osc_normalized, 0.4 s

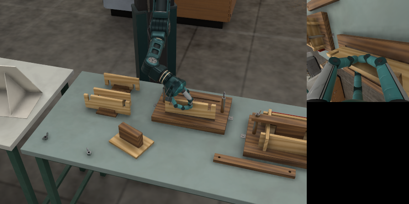R 572 -55 95, 30 48 -82, -82 -31 -48, 6, tips 0 -7 149, 7 4 148, -16 9 152. Base. Camera 1703 -528 1133, -74 21 -64, 29 96 -3

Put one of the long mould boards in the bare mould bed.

[-0.004, -0.001, -0.040, 0.000, 0.000, 0.000, 0.88, 0.000, 0.000, 0.000, 0.000, 0.000, 0.000, 0.000, 0.000, -0.006, 0.000, 0.000, 0.000]
